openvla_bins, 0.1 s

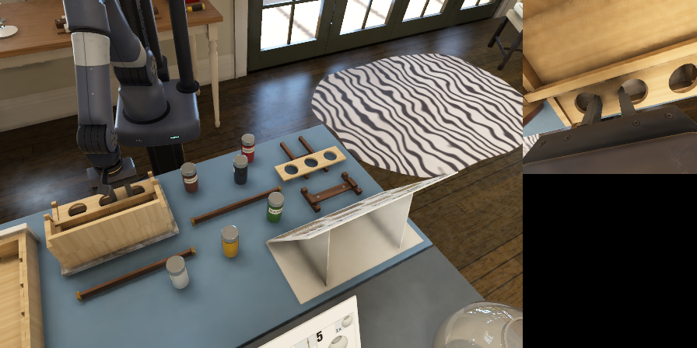R -391 64 918, -6 66 75, -89 31 -34, 30. Base. Camera 820, 5 -65 -75

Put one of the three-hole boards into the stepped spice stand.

128 129 129 129 128 127 0 128 128 128
